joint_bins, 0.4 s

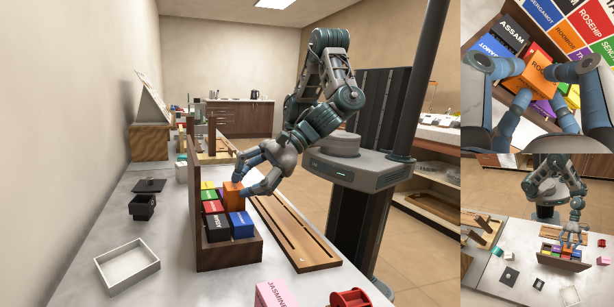R joints 49 -110 34 115 52 11 148, 580 86 142, 75 -24 -61, -30 -95 0, 50, tips 0 -34 157, 24 0 153, 0 35 157, -23 0 153. Torso joints 573. Camera 870 507 376, -49 -82 -28, -86 51 2

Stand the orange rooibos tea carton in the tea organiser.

129 126 133 130 128 122 133 56 128 128 128 128 128 128 128 128 128 128 128 128 128
